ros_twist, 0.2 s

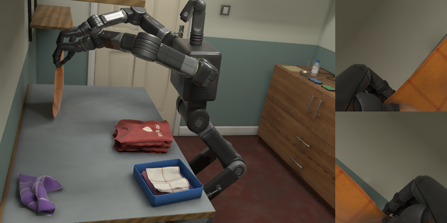R 643 -207 282, 37 7 -93, 91 17 37, 0, tips 15 42 125, 23 51 126, 3 48 126, -12 47 121, -28 49 109. L 645 21 279, 40 3 -92, -89 25 -38, 0, tips 14 -44 125, 23 -54 127, 4 -51 126, -12 -47 121, -27 -49 109. Base. Camera 586 1617 784, -26 -88 -40, -96 23 13

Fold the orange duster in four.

right_twist: {linear: {x: 0.000, y: 0.000, z: 0.000}, angular: {x: 0.00, y: 0.00, z: 0.00}}
right_gripper: {position: 0.000}
right_thumb: {thumb_x: 0.000, thumb_y: 0.000, thumb_z: 0.000}
right_index: {index_x: 0.000, index_y: 0.000, index_z: 0.000}
right_middle: {middle_x: 0.000, middle_y: 0.000, middle_z: 0.000}
right_ring: {ring_x: 0.000, ring_y: 0.000, ring_z: 0.000}
right_little: {little_x: 0.000, little_y: 0.000, little_z: 0.000}
left_twist: {linear: {x: 0.000, y: 0.000, z: 0.000}, angular: {x: 0.00, y: 0.00, z: 0.00}}
left_gripper: {position: 0.000}
left_thumb: {thumb_x: 0.000, thumb_y: 0.000, thumb_z: 0.000}
left_index: {index_x: 0.000, index_y: 0.000, index_z: 0.000}
left_middle: {middle_x: 0.000, middle_y: 0.000, middle_z: 0.000}
left_ring: {ring_x: 0.000, ring_y: 0.000, ring_z: 0.000}
left_little: {little_x: 0.000, little_y: 0.000, little_z: 0.000}
cmd_vel: {linear: {x: 0.000, y: 0.000}, angular: {z: 0.00}}
